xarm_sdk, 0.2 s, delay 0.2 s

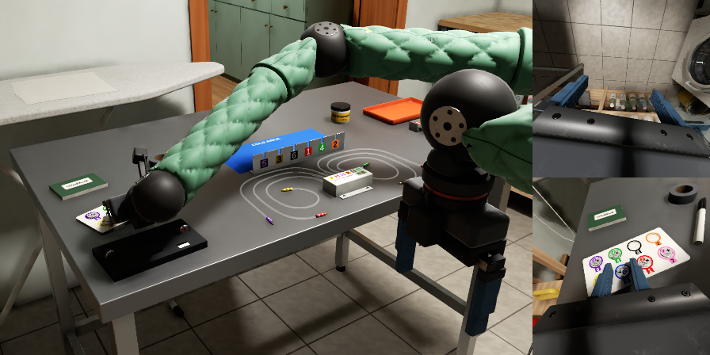R 1003 -509 22, 18 -84 -50, -98 -22 0, 30. L 745 96 168, 0 0 -100, 0 100 0, 110. Camera 1123 461 546, -37 -82 -44, -91 41 0
right.set_servo_cartesian([1002.6, -508.6, 22.1, 179.6, -59.8, -77.2])
right.set_gripper_position(233)
left.set_servo_cartesian([745.2, 95.7, 167.6, 179.9, -0.1, -180.0])
left.set_gripper_position(850)

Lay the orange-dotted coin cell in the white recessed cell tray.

right.set_servo_cartesian([990.1, -494.2, 49.4, 180.0, -47.4, -77.5])
left.set_servo_cartesian([745.1, 95.8, 167.6, 179.9, 0.0, -180.0])
